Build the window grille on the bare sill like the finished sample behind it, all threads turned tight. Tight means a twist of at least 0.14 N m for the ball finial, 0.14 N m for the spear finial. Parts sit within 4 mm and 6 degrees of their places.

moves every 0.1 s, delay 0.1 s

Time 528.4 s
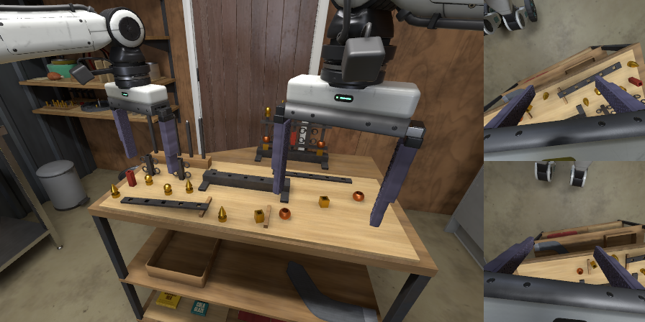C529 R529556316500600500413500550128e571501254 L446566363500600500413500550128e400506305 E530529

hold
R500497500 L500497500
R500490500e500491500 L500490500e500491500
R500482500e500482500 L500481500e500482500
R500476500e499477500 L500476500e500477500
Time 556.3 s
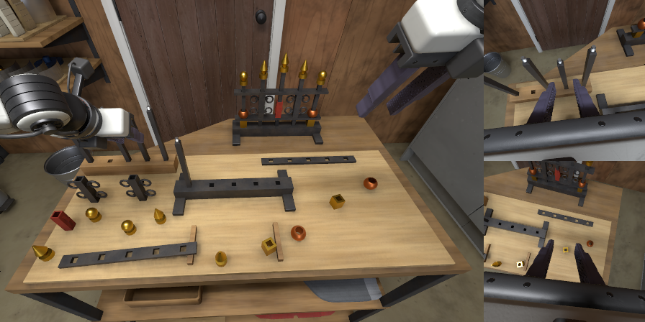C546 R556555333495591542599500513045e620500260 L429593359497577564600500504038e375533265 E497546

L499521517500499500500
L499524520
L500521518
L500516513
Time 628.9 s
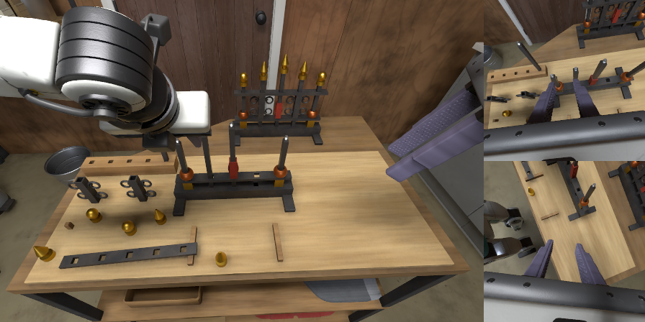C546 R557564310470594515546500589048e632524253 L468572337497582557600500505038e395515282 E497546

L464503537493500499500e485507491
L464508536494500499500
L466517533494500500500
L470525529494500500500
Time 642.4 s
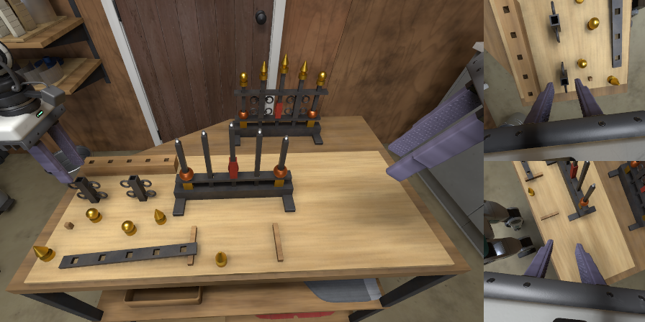C546 R557563310470594515546500589048e632523253 L398601338500600499504499400045e376531266 E497546

hold
hold
L500512500
L500525500e500504500
L500530500500501500500e500506500
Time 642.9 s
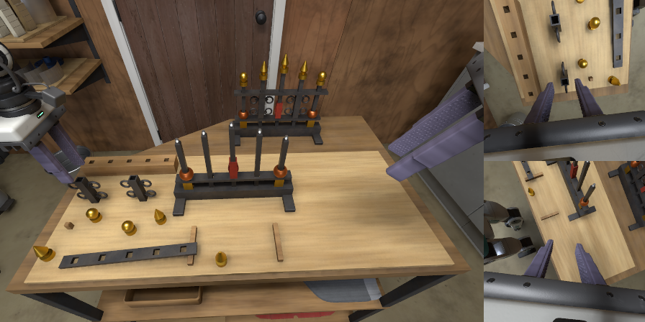C546 R557563310470594515546500589048e632523253 L399605338500600500504500400045e376533266 E497546

L501526500
L500520500
L500514500
L500507500
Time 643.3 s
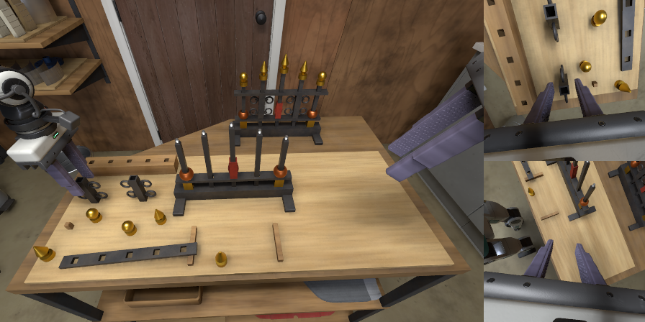C546 R557564310470594515546500589048e632523253 L399615338500600500503500400045e376535267 E497546

hold
hold
L500499500501500500460
L500499500501500500460
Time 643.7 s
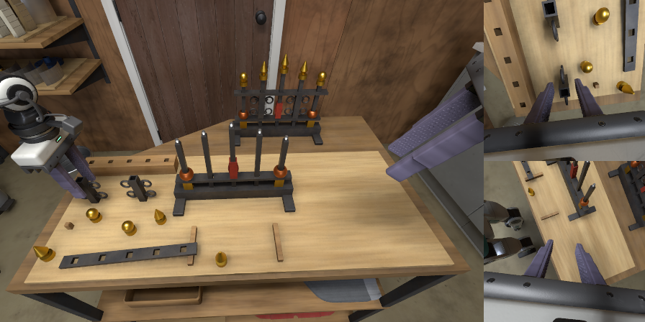C546 R557564310470594515546500589048e632523253 L399616337500600500503500400045e376536267 E497546

L500500500500500500460
hold
L500500500
L500500500500500500472
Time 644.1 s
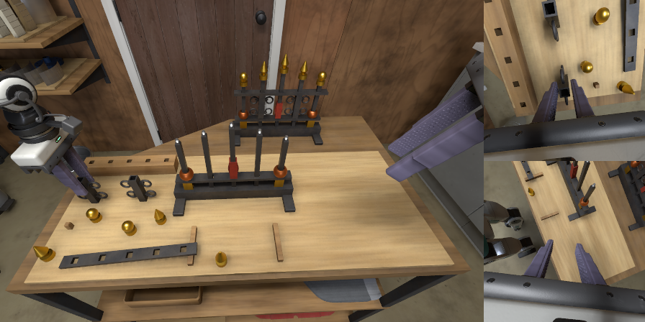C546 R557564310470594515546500589048e632523253 L399616337500600500503500400019e376536267 E497546

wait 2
L500498500
L500487500
L500475501
L500473500
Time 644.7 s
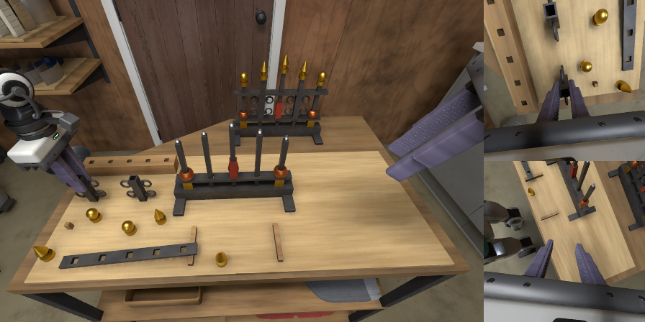C546 R557564310470594515546500589048e632523253 L399613338500600500503500400019e376535266 E497546

L500477500
L500486500
hold
hold
